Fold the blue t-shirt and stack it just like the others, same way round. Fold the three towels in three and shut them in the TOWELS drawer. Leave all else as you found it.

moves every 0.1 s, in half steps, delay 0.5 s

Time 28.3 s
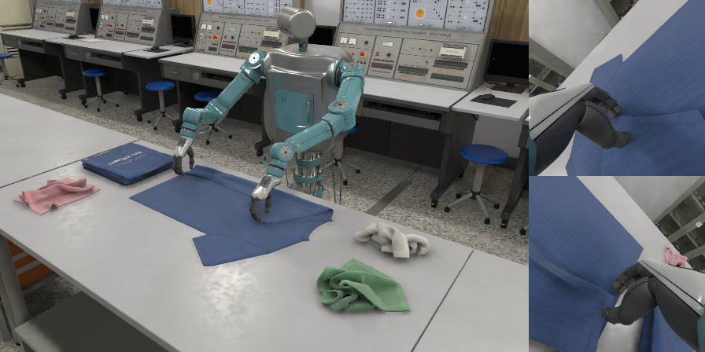C525 R415689677507599509442511419041t515519624i521575625m504575625e440652762 L495690586503600504558495581041t515481624i521425625m505425625e568620641

R494474494494500504500 L494472498497500501500
R494474494494500504500 L496474499497500501500
R496476494494500504500 L499476497
R498484495 L499484497
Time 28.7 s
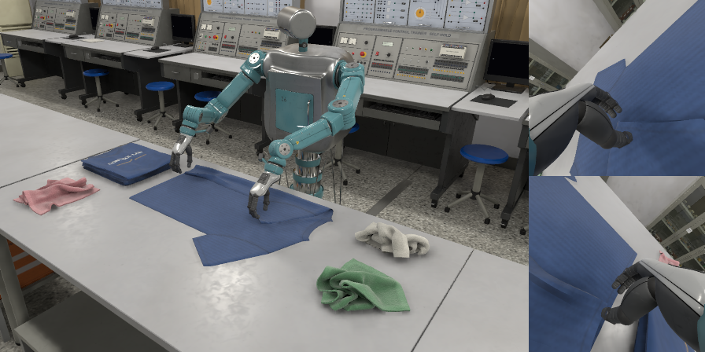C525 R414685675503600504442505419041t515519624i521575625m504575625e439652762 L494685585501600502558498581041t515481624i521425625m505425625e568618641

Le501490498
R500500500
hold
hold
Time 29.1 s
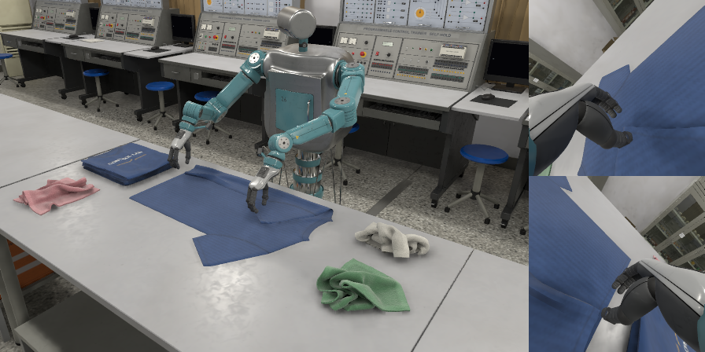C525 R413680673500600500442500419041t515519624i521575625m504575625e439651762 L494680584501600500558499581041t515481624i521425625m505425625e569616640

hold
hold
R502502501
hold
